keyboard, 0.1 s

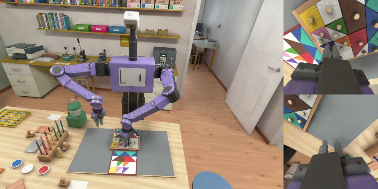R -291 791 871, 0 100 0, -70 0 -72, 23. L -71 866 768, -1 100 0, 59 0 80, 10. Base. Camera 907, 2 51 86, 100 -4 0

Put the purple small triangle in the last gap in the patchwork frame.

L> f1 s1 x2
